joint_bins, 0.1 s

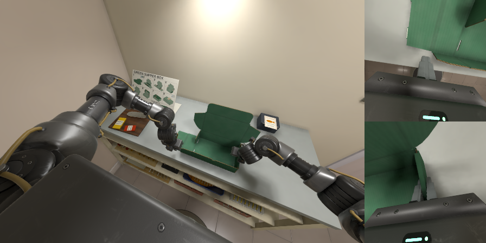R joints 57 21 -79 89 -67 -53 -41, 571 -128 902, 46 0 -89, 2 -100 0, 9. L joints 81 36 -117 115 -55 -30 -16, 447 229 913, 21 -7 -98, 1 -100 7, 0. Torso joints 879. Base. Camera 117 35 1574, 62 28 -74, 42 -91 0

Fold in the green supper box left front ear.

128 128 128 128 128 128 128 11 129 114 127 124 121 130 143 1 128 128 128 128
